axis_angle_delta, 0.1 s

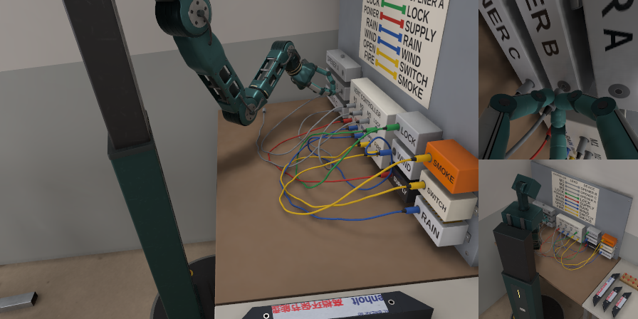R 589 166 136, 77 -36 -52, 7 -77 63, 5, tips 0 -14 152, 4 2 148, -13 7 152. Base. Camera -55 -872 605, 21 83 -52, 94 -31 -11

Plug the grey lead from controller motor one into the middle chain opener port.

position: 0.1 -0.1 -0.1; rotation: -0.13 0.77 -0.63 0.1; gripper: 0.0; thumb: 0.0 -0.1 0.0; index: 0.1 0.0 0.0; middle: 0.0 0.0 0.1
base: 0.0 0.0 0.0
